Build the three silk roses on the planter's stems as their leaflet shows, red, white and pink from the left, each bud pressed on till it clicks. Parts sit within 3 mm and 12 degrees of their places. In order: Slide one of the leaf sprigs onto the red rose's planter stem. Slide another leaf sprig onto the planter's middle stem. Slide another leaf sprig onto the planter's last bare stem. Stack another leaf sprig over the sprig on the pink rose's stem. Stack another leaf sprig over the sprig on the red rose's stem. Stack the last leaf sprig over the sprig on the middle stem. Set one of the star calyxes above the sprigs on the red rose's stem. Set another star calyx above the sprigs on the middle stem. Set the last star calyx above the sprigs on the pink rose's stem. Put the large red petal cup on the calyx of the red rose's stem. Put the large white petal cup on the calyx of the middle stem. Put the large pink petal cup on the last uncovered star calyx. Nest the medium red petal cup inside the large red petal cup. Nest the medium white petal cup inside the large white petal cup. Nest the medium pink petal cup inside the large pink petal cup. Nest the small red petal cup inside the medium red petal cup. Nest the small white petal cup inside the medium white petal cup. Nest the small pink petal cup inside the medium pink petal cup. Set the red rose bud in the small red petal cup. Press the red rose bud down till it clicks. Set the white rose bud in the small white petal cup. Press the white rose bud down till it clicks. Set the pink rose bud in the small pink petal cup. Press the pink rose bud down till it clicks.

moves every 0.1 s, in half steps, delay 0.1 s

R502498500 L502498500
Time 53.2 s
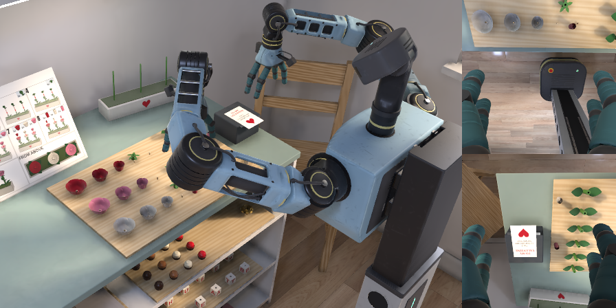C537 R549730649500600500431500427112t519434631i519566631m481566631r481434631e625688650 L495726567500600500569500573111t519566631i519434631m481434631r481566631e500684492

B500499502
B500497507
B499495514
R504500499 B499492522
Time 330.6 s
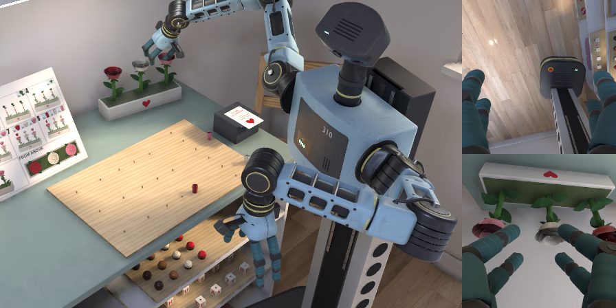C537 R459743703463587534432500427039t519472631i519528631m481527631r481473631e550669671 L531721464500600500452500588111t519566631i519434631m481434631r481566631e604679446

R462504407500450500500
R462506407500450500500
R462508407498450500500
R464510406498450500500
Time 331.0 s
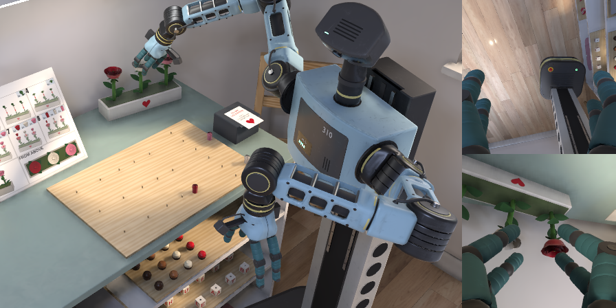C537 R453744689456587524452500412039t519472631i519528631m481527631r481473631e549671672 L531721464500600500452500588111t519566631i519434631m481434631r481566631e604679446

R466510406498450502500
R470512405498450502500
R473514403500452502500
R477514402500452500500
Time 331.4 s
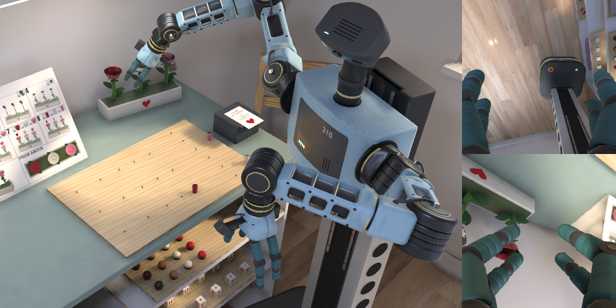C537 R445746671451587509482500402039t519472631i519528631m481527631r481473631e545675674 L531721464500600500452500588111t519566631i519434631m481434631r481566631e604679446

R484516403500450500500
R489518402498450500500
R498520403498450500500
R506520402498450500500
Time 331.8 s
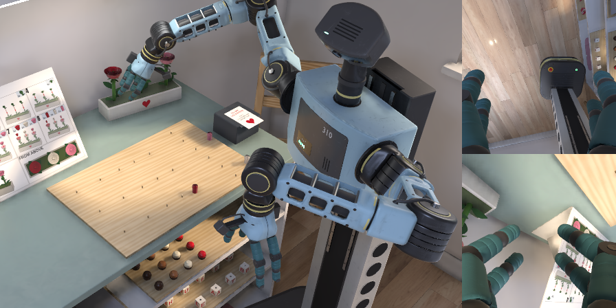C537 R442749655451587495511500401039t519472631i519528631m481527631r481473631e540680675 L531721464500600500452500588111t519566631i519434631m481434631r481566631e604679446

R514522403500450500500
R524524405500450502500e484528504
R535526410500452500500
R544526415498452500500
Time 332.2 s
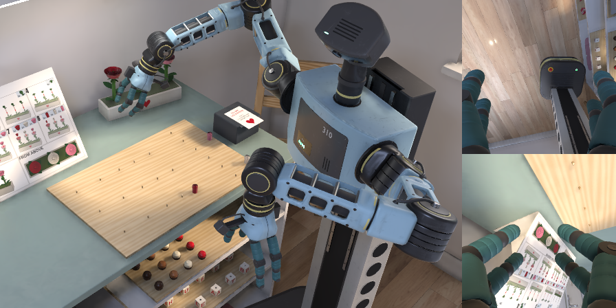C537 R444753638454587481538500408039t519472631i519528631m481527631r481473631e538684675 L531721464500600500452500588111t519566631i519434631m481434631r481566631e604679446

R555526421498452500500
R561526424498450500500
R568528429500450500500
R573528434500450500500
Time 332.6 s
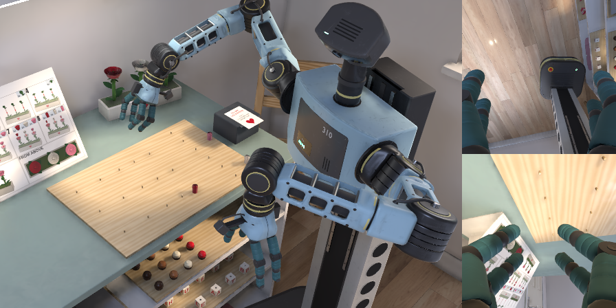C537 R451757626460587470560500420039t519472631i519528631m481527631r481473631e538685676 L531721464500600500452500588111t519566631i519434631m481434631r481566631e604679446

R578528440500450500500
R581526445498450498500
R583526449498450498500
R586526453500450498500
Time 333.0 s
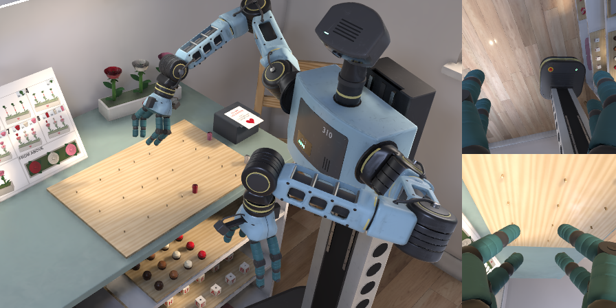C537 R465763614471587459582500443039t519472631i519528631m481527631r481473631e540685676 L531721464500600500452500588111t519566631i519434631m481434631r481566631e604679446

R588526454500450500500
R591528458500450500500
R591528460500452500500e502510502
R589530462500452498500
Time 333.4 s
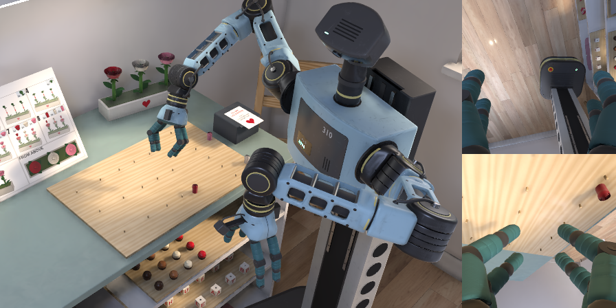C537 R480768606484587453595500468039t519472631i519528631m481527631r481473631e541685676 L531721464500600500452500588111t519566631i519434631m481434631r481566631e604679446

R587532463500452498500
R583536463500452498500
R572540467500458500500
R557544473500466500500
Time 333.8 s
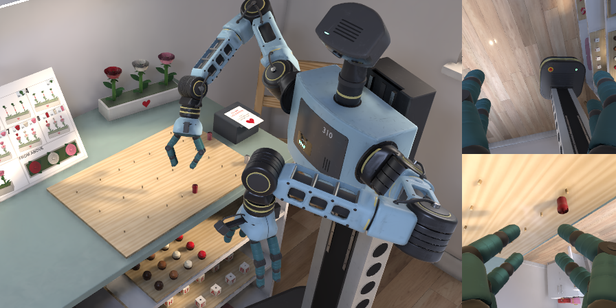C537 R492772600496587450600500492039t519472631i519528631m481527631r481473631e540687677 L531721464500600500452500588111t519566631i519434631m481434631r481566631e604679446

R536538481500478500500
R519530491500488500500
hold
R504508499
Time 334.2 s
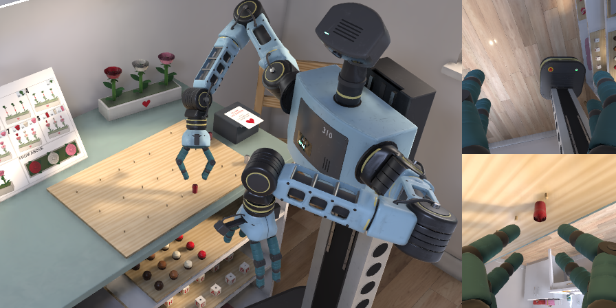C537 R500779596504587450600500508039t519472631i519528631m481527631r481473631e535690676 L531721464500600500452500588111t519566631i519434631m481434631r481566631e604679446

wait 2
R502498500
hold
R504502497t500505500i500495500m500496500r500505500
R503508491
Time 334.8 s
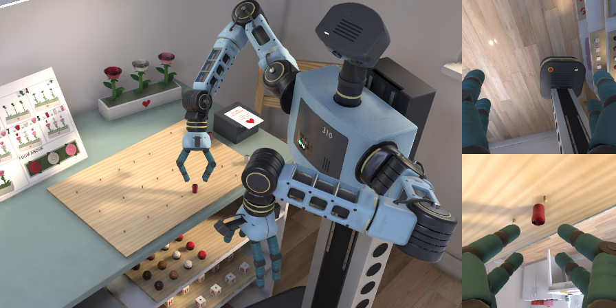C537 R500780596504587450600500508039t519472631i519528631m481527631r481473631e534690676 L531721464500600500452500588111t519566631i519434631m481434631r481566631e604679446

R504516485i500495500m500496500r500504500
R503524481r500503500
R506528483i500499500m500501500r500501500
R504524489t500502500i500498500m500498500r500502500
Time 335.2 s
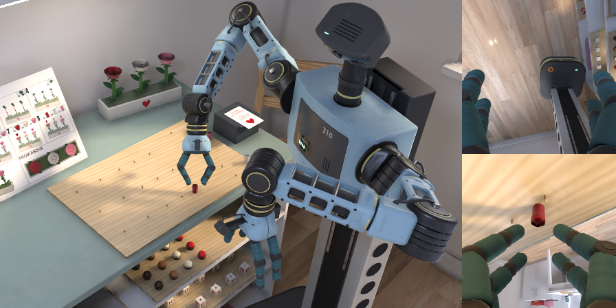C537 R500783594504587450600500508029t519477631i519522631m481523631r481478631e532692675 L531721464500600500452500588111t519566631i519434631m481434631r481566631e604679446

R503516495500500500500t500501500i500499500m500499500r500499500
Ri500500501r500499500
Ri500501500
hold
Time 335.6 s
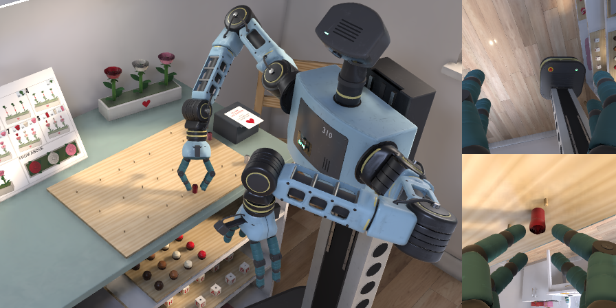C537 R500786593504587450600500509027t519478631i519522631m481522631r481478631e529694675 L531721464500600500452500588111t519566631i519434631m481434631r481566631e604679446

hold
hold
hold
R500500502
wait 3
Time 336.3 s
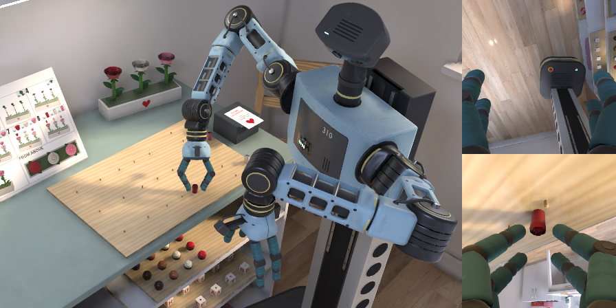C537 R500786593504587450600500508027t519478631i519522631m481522631r481478631e529694675 L531721464500600500452500588111t519566631i519434631m481434631r481566631e604679446

Rt500505500i500495500m500496500r500505500
hold
Rt500505500i500495500m500496500r500505500
Rt500505500i500495500m500496500r500505500
Rt500505500i500495500m500496500r500505500
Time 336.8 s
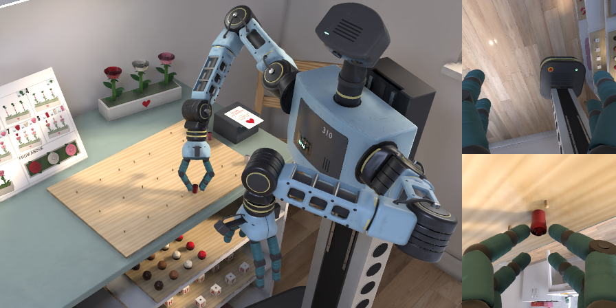C537 R500786593504587450600500509017t518484631i519517631m481518631r481483631e529694675 L531721464500600500452500588111t519566631i519434631m481434631r481566631e604679446

Rt500499500i500500501m500496500r500505500
Rt500499500i500501500m500496501r500505500
Ri500500499m500496500r500505500
Rm500496500r500505500
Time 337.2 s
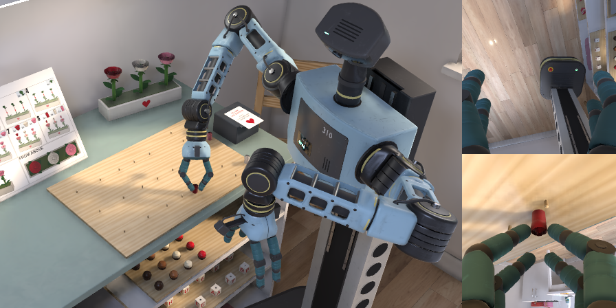C537 R500786593504587450600500509017t518484631i519517631m481513631r481489631e529694675 L531721464500600500452500588111t519566631i519434631m481434631r481566631e604679446

Rm500495500r500505500
Rm500495500r500505500
Rm500495500
Rt500501500m500497500r500501500
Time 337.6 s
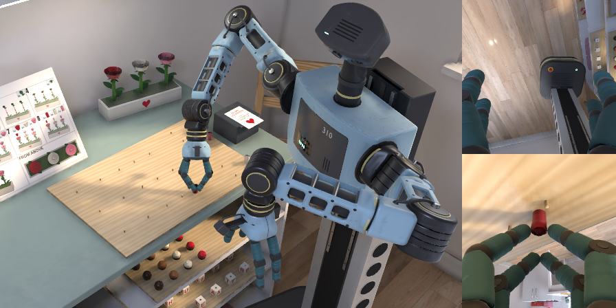C537 R500786593504587450600500509017t518484631i519517631m481508631r481494632e529694675 L531721464500600500452500588111t519566631i519434631m481434631r481566631e604679446

Rt500503499i500497499m500498498r500503498
Rm500498498
Rm500498499r500503499
hold
hold
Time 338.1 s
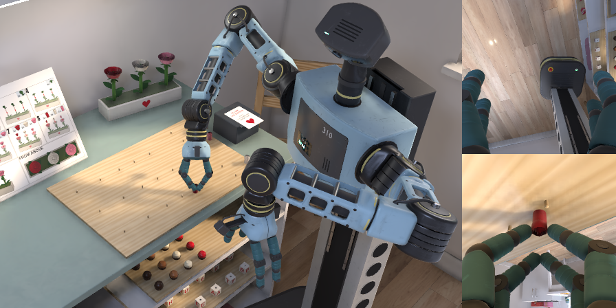C537 R500786593504587450600500509015t518485631i519517631m481508631r481494631e529694675 L531721464500600500452500588111t519566631i519434631m481434631r481566631e604679446

R502492500
R502482500
R496464503500502500500
R489450506500506500500
R467438511500516500500
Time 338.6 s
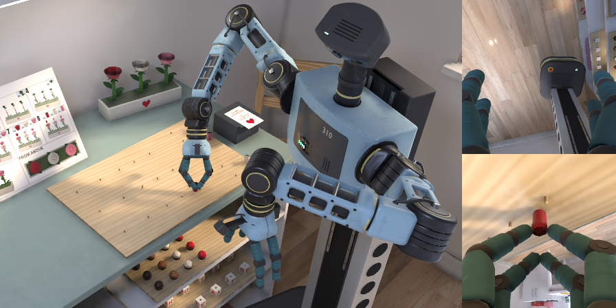C537 R500784593504587450600500508015t518485631i519517631m481508631r481494631e530693675 L531721464500600500452500588111t519566631i519434631m481434631r481566631e604679446

R446432516500526500500
R421432524500536500500
R401436529498544500500e515500506
R390440535498548500500
